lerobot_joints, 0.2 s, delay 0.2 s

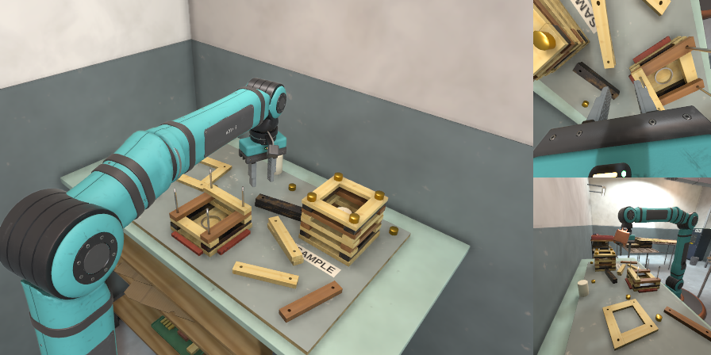R joints -18 2 93 0 85 -57, 648 198 182, -1 1 -100, -97 25 1, 41. Base. Camera 43 -439 789, 58 59 -57, 73 -69 2
{"j1.pos": -18.5, "j2.pos": 2.1, "j3.pos": 93.1, "j4.pos": 0.5, "j5.pos": 84.8, "j6.pos": -57.0, "grip.pos": 38, "forward.pos": 0.0, "left.pos": 0.0, "turn_left.pos": 0.0}

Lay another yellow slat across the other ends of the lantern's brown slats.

{"j1.pos": -13.5, "j2.pos": 2.6, "j3.pos": 99.5, "j4.pos": 0.0, "j5.pos": 77.4, "j6.pos": -54.6, "grip.pos": 38, "forward.pos": -0.1, "left.pos": 0.0, "turn_left.pos": 0.0}
